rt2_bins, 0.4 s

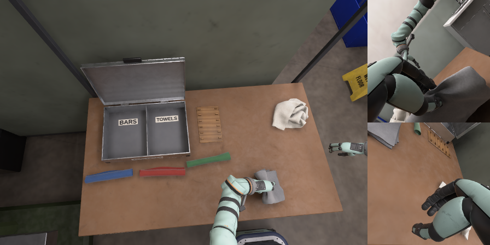R 629 -199 962, 0 0 -100, 50 86 0, 25, tips 13 21 105, 18 58 105, 3 58 105. L 510 148 975, 2 -45 -89, -3 89 -45, 7, tips 12 -27 104, 18 -47 106, 3 -47 106. Base. Camera 490 501 1891, 34 -3 -94, -9 -100 0

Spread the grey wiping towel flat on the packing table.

0 128 128 128 128 128 128 178 128 128 128 128 128 128 128 128 128 127 157 116 121 126 127 255 128 128 128 128 128 128 128 128 128 128 128 128
